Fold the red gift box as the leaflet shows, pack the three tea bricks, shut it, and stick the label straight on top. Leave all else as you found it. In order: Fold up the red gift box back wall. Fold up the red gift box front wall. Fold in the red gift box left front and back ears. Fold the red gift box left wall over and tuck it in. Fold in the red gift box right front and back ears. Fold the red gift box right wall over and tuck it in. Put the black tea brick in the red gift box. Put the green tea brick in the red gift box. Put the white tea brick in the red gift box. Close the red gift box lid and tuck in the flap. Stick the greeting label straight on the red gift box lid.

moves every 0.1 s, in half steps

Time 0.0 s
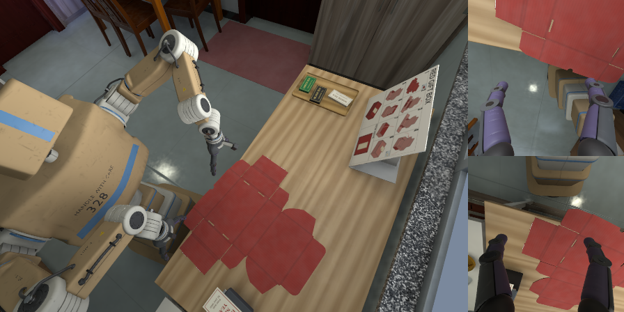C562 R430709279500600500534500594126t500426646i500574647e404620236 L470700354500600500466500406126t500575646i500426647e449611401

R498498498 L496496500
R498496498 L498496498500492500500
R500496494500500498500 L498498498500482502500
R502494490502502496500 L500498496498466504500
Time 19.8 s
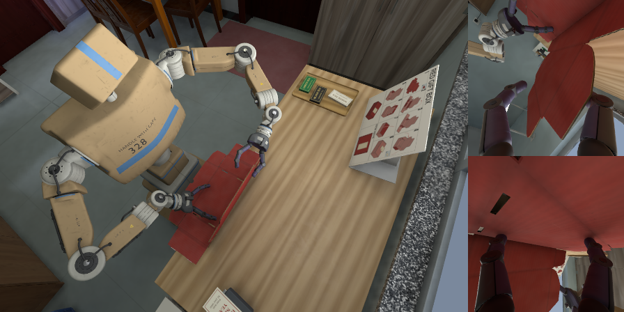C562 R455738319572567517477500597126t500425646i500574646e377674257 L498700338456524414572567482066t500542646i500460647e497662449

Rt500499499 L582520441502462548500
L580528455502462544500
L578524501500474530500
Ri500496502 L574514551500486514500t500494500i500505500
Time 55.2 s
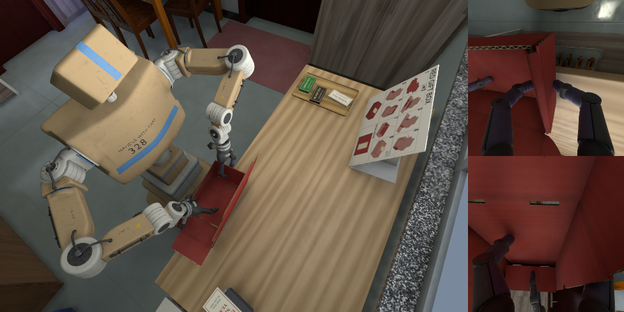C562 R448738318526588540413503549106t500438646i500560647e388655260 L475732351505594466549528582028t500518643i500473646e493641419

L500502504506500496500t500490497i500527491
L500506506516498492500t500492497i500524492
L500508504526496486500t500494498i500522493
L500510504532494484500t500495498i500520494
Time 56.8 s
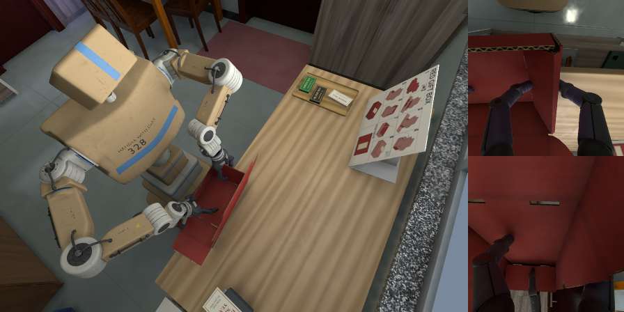C562 R447738318526588541413503549106t500438646i500560647e388655260 L475732351519598490546500589034t500521645i500471646e482637398

L506510512490504506500
L504508512488504508500
L504506510488504508500
L502504510488504508500
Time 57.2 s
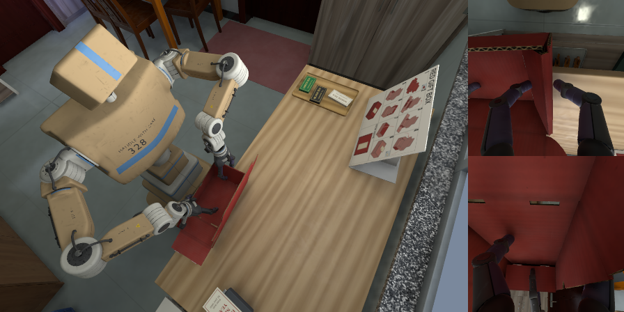C562 R448738318526588541413503549106t500438646i500560647e388655260 L475732351513597480548511587035t500520645i500469647e488639406

L502504510488504506500
L502504508492504504500
L500502508498502502500e506500512
L500502506i500515497e500500500
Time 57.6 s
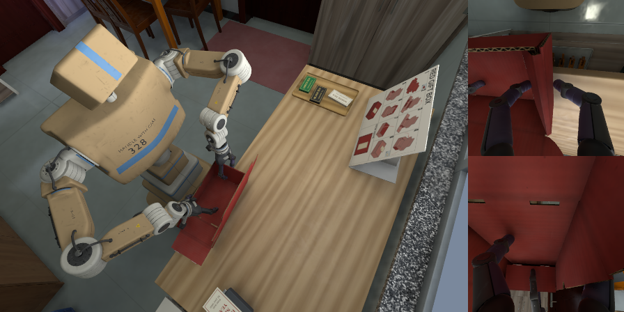C562 R448738318526588541413503549106t500438646i500560647e388655260 L475732352510596475549517585036t500520645i500468647e490640411

Lt500498499i500516496
Li500518496
R500498502500500500500 L500498502500500500500t500497499i500519496
Lt500497499i500520495
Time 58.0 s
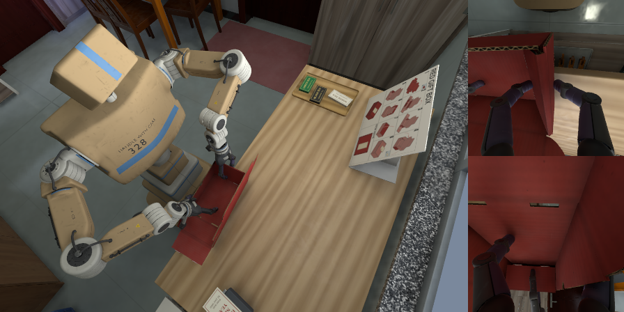C562 R448738318526588540413504549104t500440646i500560647e388655260 L475732352511596475549517586032t500520645i500472647e490639411

Lt500495499i500519495
Lt500491497i500518495
Lt500490497i500519495
R496500502 L498500504t500489497i500520494
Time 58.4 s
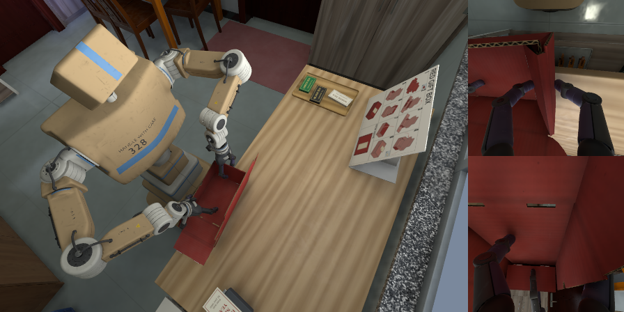C562 R448738318526588540413503549104t500440646i500560647e388655260 L476732352511596475549517586030t500520645i500474647e490639411

R494506500502502506500 L498502508498502502500t500489496i500521493
R492510500502502508500 L498504510496504502500t500488496i500523493
Li500525492
Lt500488496i500526491
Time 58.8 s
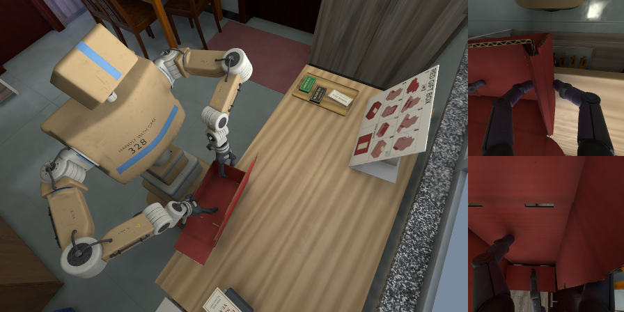C562 R447738318525588541413502549106t500438646i500560647e388655260 L476732352510596473550519585028t500518644i500473647e491640413

Li500529489
Lt500488495i500530489
R494510498 Lt500487495i500531488
R494510498502502508500 Lt500486494i500532487
hold
Lt500485494i500534486
L496500504502500500500t500490496i500523492
L492500498510498498500t500498499i500506499
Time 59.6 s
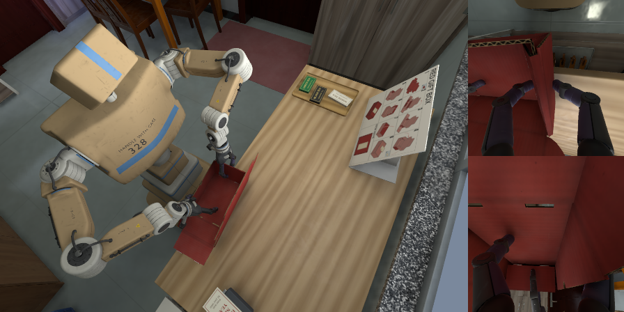C562 R447738318525588541413502549106t500438646i500560647e388655260 L476733352510596473550519585028t500517644i500473647e491640413

L490498494516496494500t500502500i500498500
L488496490520494490500t500503500i500497500
L488496490522494488500
L492496490524494488500
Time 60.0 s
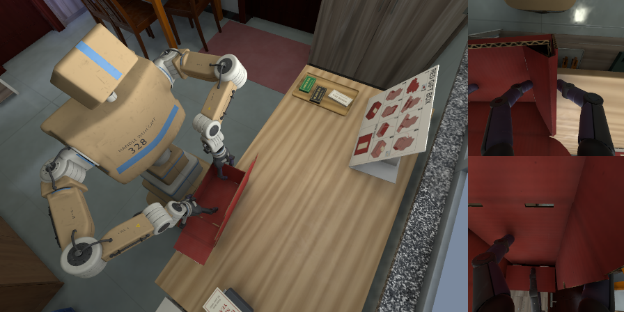C562 R447738318525588541413502549106t500438646i500560647e388655260 L475732351516598486547505588037t500523645i500470647e485638402

L492496490522494488500
L492496492520494488500t500496499e446486440
L492496492516494490500e446480448
L494494490510496494500t500494498
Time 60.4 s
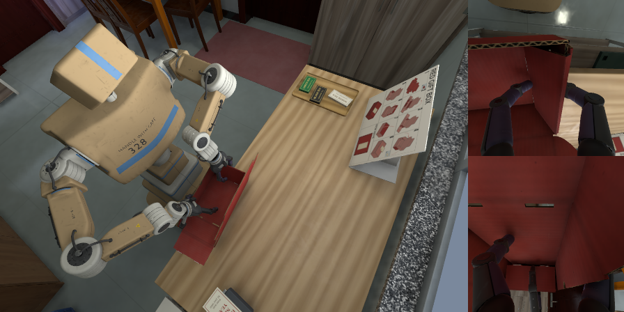C562 R447738318525588541413502549106t500438646i500560647e388655260 L474732351524597501543489590039t500525645i500469647e475635391

L494496492t500494499i500512497
L498496496t500483495i500528491
L500496502t500473489i500540482
L500496504t500470486
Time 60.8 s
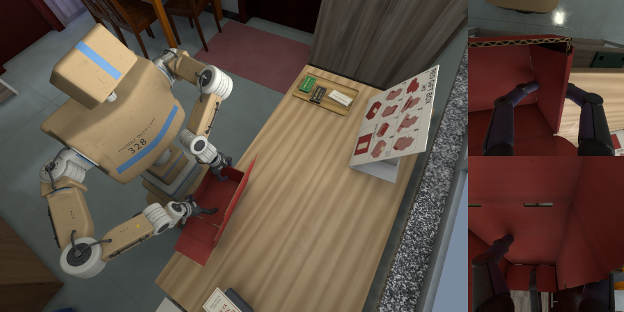C562 R447738318526588540413502550107t500437646i500560647e388655260 L474732350525597503542486590024t500523645i500483644e474635389

L500496504498500502500t500468484i500529486
L500494504t500469485i500528487
L500494504498502500500
L500496504498502500500t500472486i500530485
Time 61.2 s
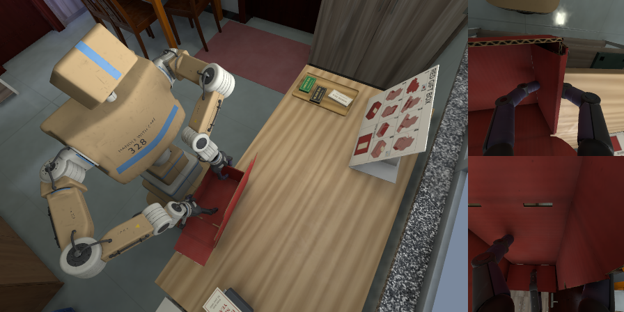C562 R447738318526588540413502550107t500437646i500560647e388655260 L474732351524597502543488590020t500518644i500482644e475635391

L500496504t500474487
L500496506500500500500
L502496508
L504496510
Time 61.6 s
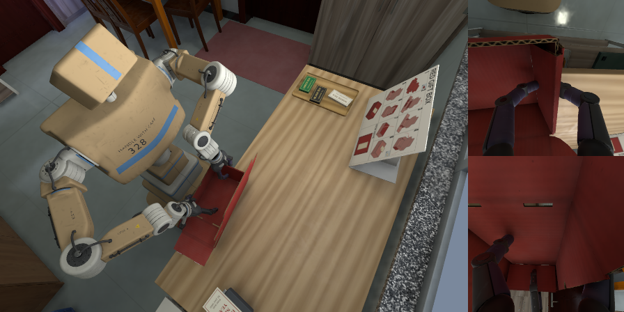C562 R447738318526588540413502550107t500437646i500560647e388655260 L475732352523597500543490590019t500517644i500481645e477634393

L504496512500500498500i500533483
L504496512
L504496512502500500500
hold
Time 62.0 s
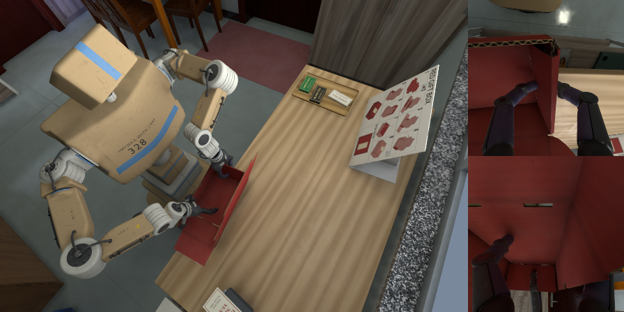C562 R447738318526588541413502550107t500437646i500560647e388655260 L475732353522597498543492590019t500514644i500480645e478634394

R494510500 Lt500478488i500536482
hold
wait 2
L502496508498500500500
L502496508492502504500
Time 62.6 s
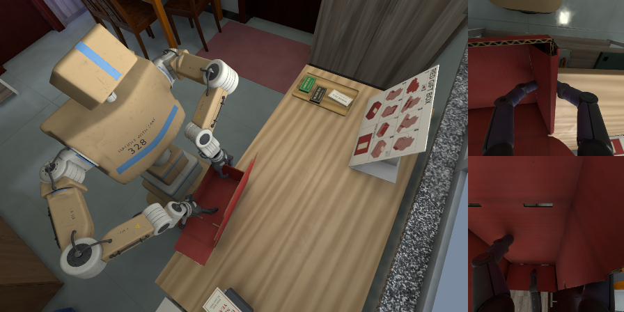C562 R447738318526588541413502549107t500437646i500560647e388655260 L475732353522598497544493590019t500514644i500479645e479634395

L502496508488504506500
L500496506488504506500
L500496504486504506500
L500496502486504508500
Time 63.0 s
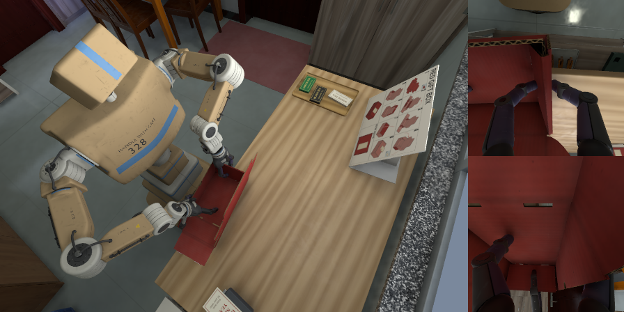C562 R447738318526588541413502549107t500437646i500560647e388655260 L475732353517598487546503589018t500514644i500480645e484635402

L500496502486504508500
L498494502486504508500
L498494500484502508500
L496494498486502506500
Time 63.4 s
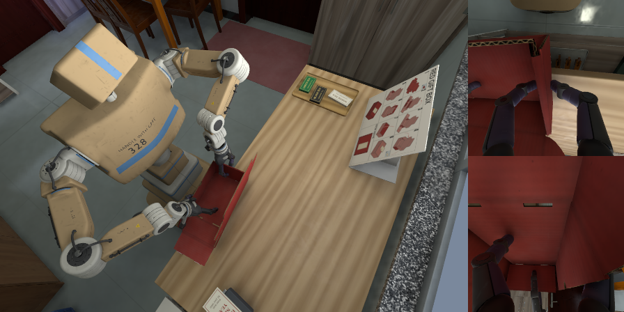C562 R447738318526588540413502550107t500437646i500560647e388655260 L475732353511597477547515587017t500513643i500480646e489637410

L496494498490502504500t500480490i500537480
L496494498
hold
hold
hold
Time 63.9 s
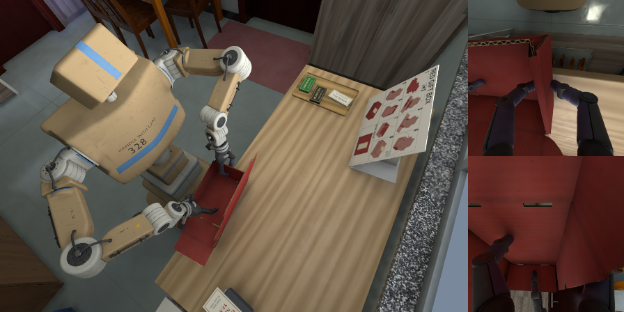C562 R447738318526588540413502550107t500437646i500560647e388655260 L475732353510596474548519586017t500513643i500480646e490637412

L494494494504500498500t500489495i500520492
L492494490508498496500t500499500i500500501
L490494488510498494500t500502500i500498500
L490496488510498494500t500502500i500495500
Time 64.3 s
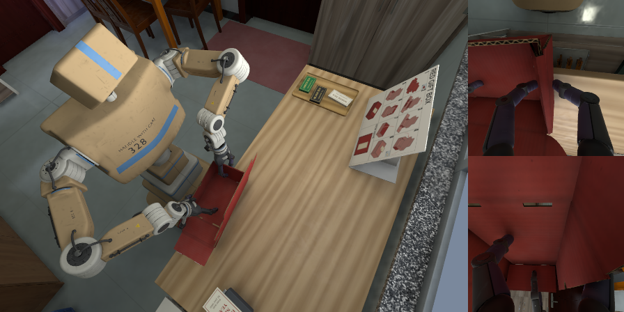C562 R447738318526588540413502550107t500437646i500560647e388655260 L474731352512597478547513587023t500518645i500479647e488636408

L494504490514498492500
L496512492518496490500e462498442
L496518494522494488500t500497498
L496520494524494488500t500496498
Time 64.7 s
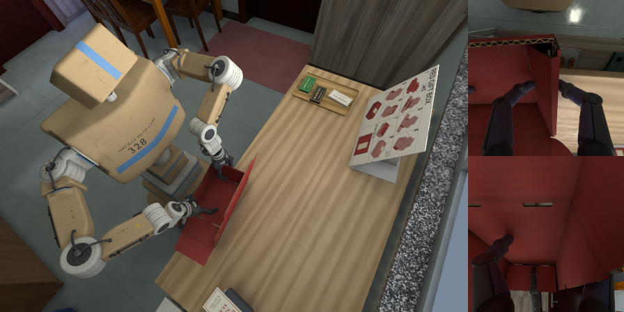C562 R447738318526588540413502550107t500437646i500560647e388655260 L474733351519598491545500589031t500522645i500474647e481635397

L494516492518496492500t500495498
L494510492510498496500t500498500i500507498
L496504496t500487496i500523492
L496502500t500475491i500535484
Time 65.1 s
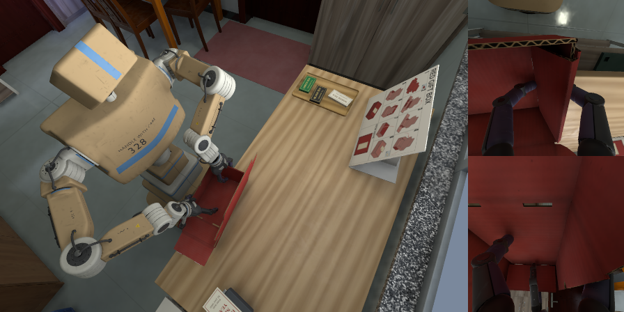C562 R447738318526588540413502550107t500437646i500560647e388655260 L474735350523597500543490590029t500525645i500479645e476637390

L498500504t500470487i500535482
L498500502t500469486i500527487
L498498502t500470486
L496498502t500472487
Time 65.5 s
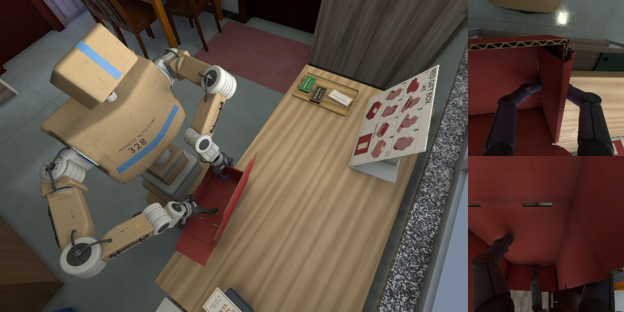C562 R447738318526588540413502550107t500437646i500560647e388655260 L475735351523597500543490590015t500518644i500487643e477637391

L498498502t500474487i500527486
hold
L498498502
L498498504
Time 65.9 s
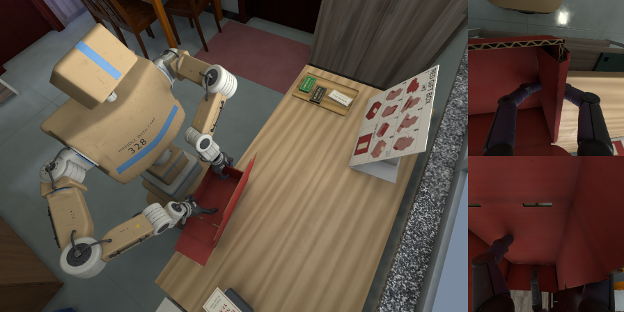C562 R447738318526588540413502550107t500437646i500560647e388655260 L475735352522597500543490590014t500517644i500487644e477637392

L500498506
L500498506
L500498506
hold
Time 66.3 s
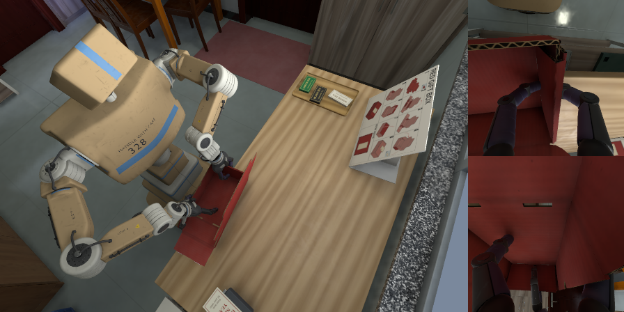C562 R447738318526588540413502550107t500437646i500560647e388655260 L475735352522597499543491590013t500515644i500486644e478637393

Lt500477488i500529484
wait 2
L500496506492502502500
L500496508484504506500
L502496508480504510500
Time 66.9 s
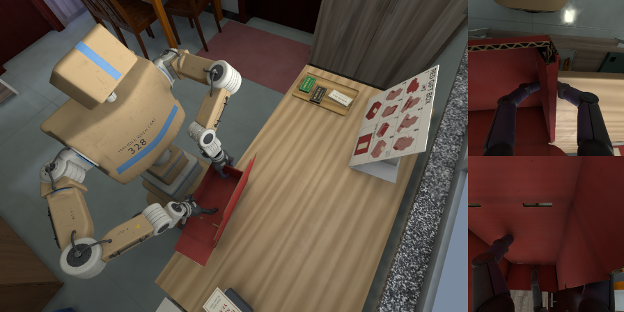C562 R447738318526588540413502550107t500437646i500560647e388655260 L475735352520598492545499589013t500514643i500485645e481637396

L502496508478504512500
L502496508476506512500
L502496508476506512500t500480489i500532482
L502496508476506512500
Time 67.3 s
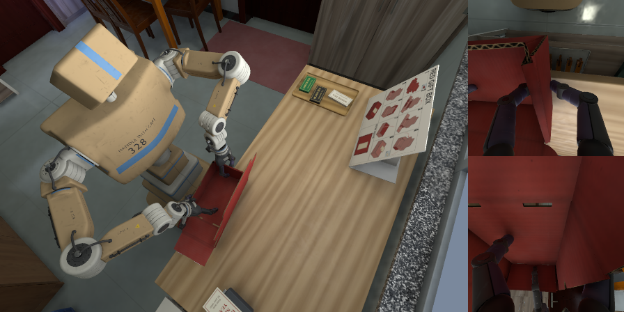C562 R447738318526588540413502550107t500437646i500560647e388655260 L475735353511596475548517586012t500512642i500484646e489639409

L502496508476506514500
L500496506478506512500t500482491i500534480e528520568
L500496506480504510500
Lt500484492i500536478
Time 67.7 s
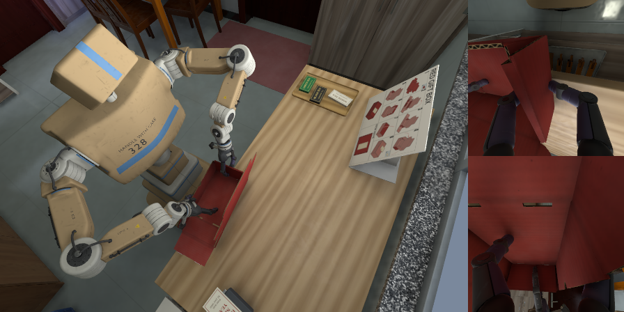C562 R447738318526588540413502550107t500437646i500560647e388655260 L476736353503592461549532581012t500510641i500482647e494643422

hold
L498494502498502502500
hold
hold
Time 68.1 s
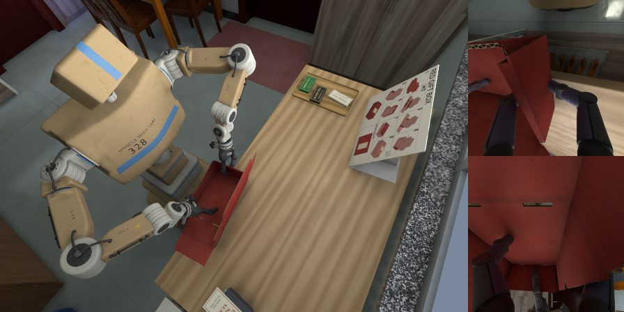C562 R447738318526588540413502550107t500437646i500560647e388655260 L475735354502592461549533580009t500510641i500485646e495644424

Lt500481492i500538476
hold
hold
hold
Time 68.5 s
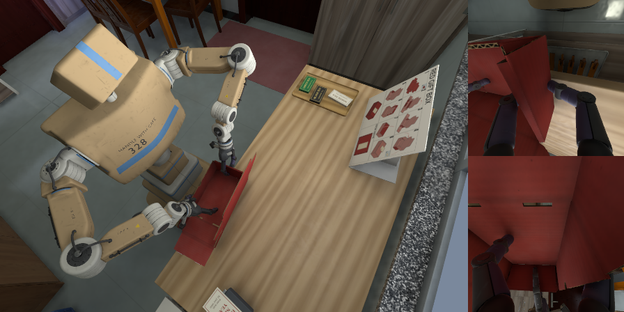C562 R447738318526588540413502550107t500437646i500560647e388655260 L476735354502592461549533581008t500509642i500485647e495644424

L498494498508498496500
L496494498516496492500
L494496496522494488500
L494496496526494486500
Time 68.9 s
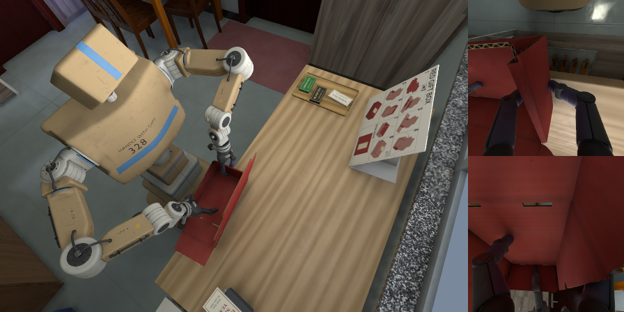C562 R447738318526588540413502550107t500437646i500560647e388655260 L475735354509596472548520585008t500510643i500486646e492641416

L496496496528492486500e455472416
L496498496528492486500
L496498496526494486500
L496498498522496488500
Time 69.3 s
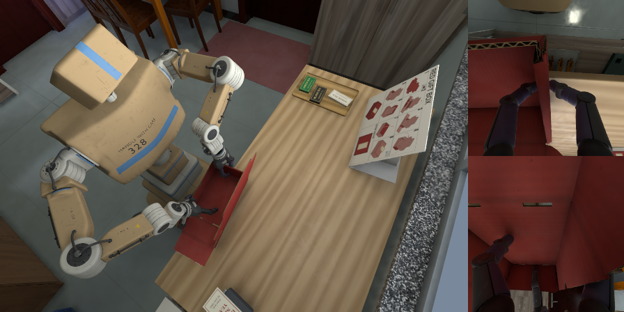C562 R447738318526588540413502550107t500437646i500560647e388655260 L475735353518598491545500589007t500511644i500488645e483636400

L496498500512496492500t500479489i500534479
hold
L498498502t500481489i500530482
Lt500480488i500531481
Lt500485492i500524487
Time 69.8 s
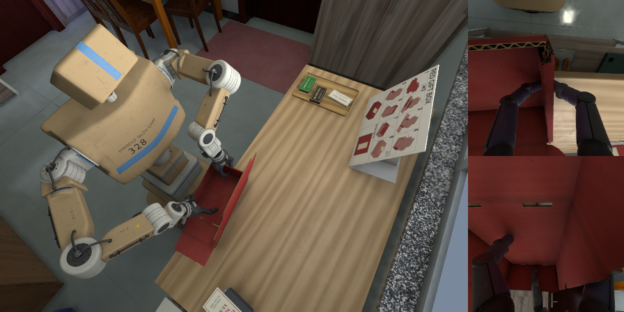C562 R447738318526588540413502550107t500437646i500560647e388655260 L475735353521598494544496590007t500511644i500488645e480636396

L500498504492502504500t500491496i500516493
L500498506484504508500t500493497i500512495
L502500508478506512500
L504500508476506514500t500489495i500518491
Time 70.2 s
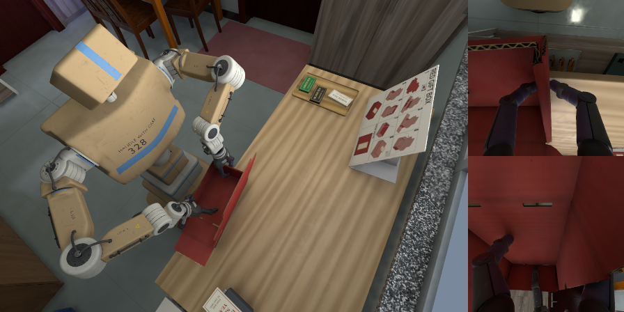C562 R447738318526588540413502550107t500437646i500560647e388655260 L475735353516598485546506588009t500512644i500486646e485637403

L504500510474506514500t500487494i500523489
L504500510474506512500t500485493i500527486
L502498508476506512500t500484492i500530483
L502498506480506510500t500483491i500533480
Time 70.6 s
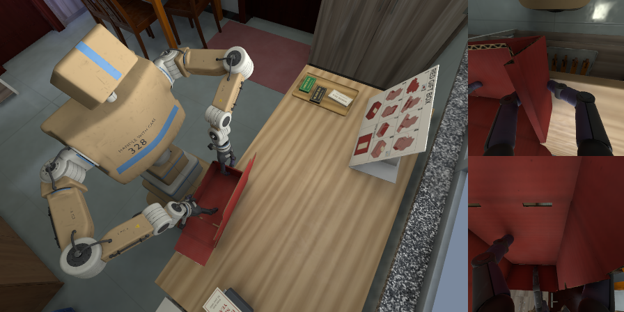C562 R447738318526588540413502550107t500437646i500560647e388655260 L476736354506594468549526584004t500508642i500488645e493641418

L500496504494502502500t500483490i500533478
L498494500510498494500t500481490i500536477
L496494498520494490500t500482491
L496494496524494488500t500484492i500533480
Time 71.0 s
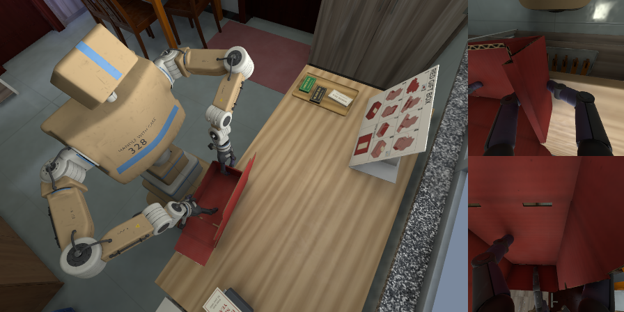C562 R447738318526588540413502550107t500437646i500560647e388655260 L476736354508595471548522585003t500508642i500489645e492640415

L496496496526494486500t500489495i500525487
L496496496526494486500t500493498i500517492
L496496496522494488500t500494498i500515493
L496498498518494490500i500514493
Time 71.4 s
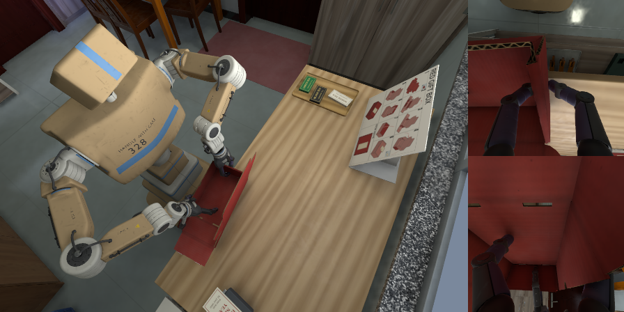C562 R447738318526588540413502550107t500437646i500560647e388655260 L475735354517598488546502589004t500510644i500489645e484637401

L498498500510496494500t500492496
Li500514494
Lt500490496i500514494
hold
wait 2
